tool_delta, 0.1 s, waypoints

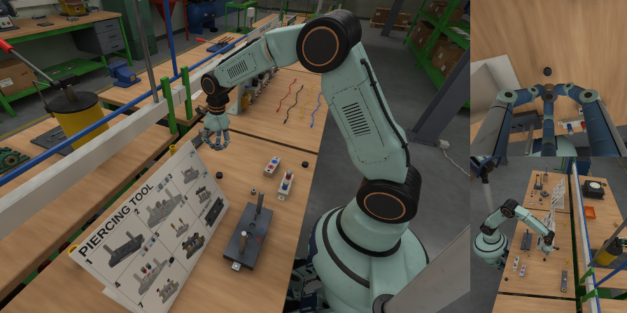R -50 535 676, -1 100 1, 92 1 40, 21, tips 0 -17 146, 16 10 146, -17 10 146. Base. Camera 704, 2 66 75, 100 -4 0

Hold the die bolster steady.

R450505496499499443486t500512494i485491492m516491492 B501500500
